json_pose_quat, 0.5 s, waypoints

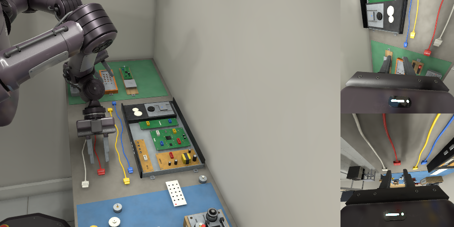R 344 -112 46, 0 -68 -73, 100 0 0, 33. L 410 252 115, 50 0 -87, -87 -3 -50, 34. Base. Camera 296 -869 774, 26 76 -59, 96 -27 7
{"right": {"position": [0.344, -0.112, 0.046], "rotation": [0.259, 0.658, 0.658, -0.258], "gripper": 0.033}, "left": {"position": [0.410, 0.252, 0.115], "rotation": [0.178, -0.694, 0.673, -0.184], "gripper": 0.034}, "base": [0.000, 0.000, 0.000]}

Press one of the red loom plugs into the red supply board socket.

{"right": {"position": [0.345, -0.119, 0.020], "rotation": [0.266, 0.650, 0.662, -0.260]}, "base": [-0.001, 0.000, 0.000]}
